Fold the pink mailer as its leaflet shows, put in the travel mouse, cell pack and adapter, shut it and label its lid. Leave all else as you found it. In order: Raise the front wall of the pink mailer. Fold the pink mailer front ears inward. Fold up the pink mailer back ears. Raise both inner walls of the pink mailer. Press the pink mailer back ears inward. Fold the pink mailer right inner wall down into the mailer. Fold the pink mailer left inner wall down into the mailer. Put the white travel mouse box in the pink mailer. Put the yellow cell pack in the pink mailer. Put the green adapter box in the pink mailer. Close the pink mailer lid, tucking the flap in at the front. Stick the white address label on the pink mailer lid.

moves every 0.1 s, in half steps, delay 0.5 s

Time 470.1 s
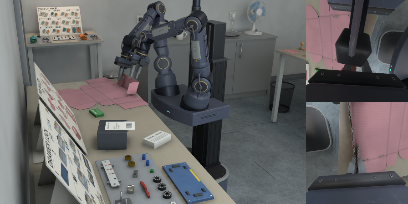C521 R452659757474594477419466452007e506565827 L474644731466594492582533547031e557564693

L518530438497500499503
L503550455497498499500
L489562476
L481566490
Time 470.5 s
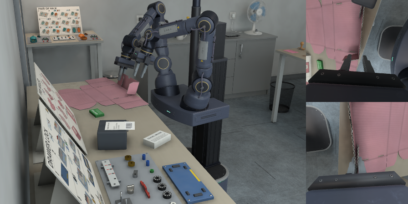C521 R452659757474594477419466452007e506565827 L481641717467594491581533548038e570564690

L479554500
L480530513
L480512527
L481498536
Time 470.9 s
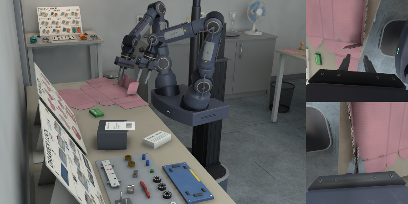C521 R452659757474594477419466452007e506565827 L484647706468594490582533547041e573565689

L480498538
L481498536
L483500535
L488500532
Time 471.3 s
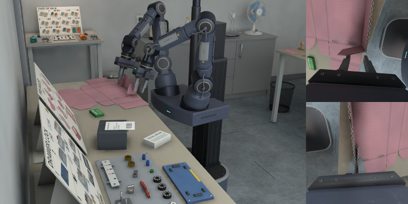C521 R452659757474594477419466452007e506565827 L479658706468594490582533548041e561565689

L494500531
L499502523
L503502519500500500485
L508502510
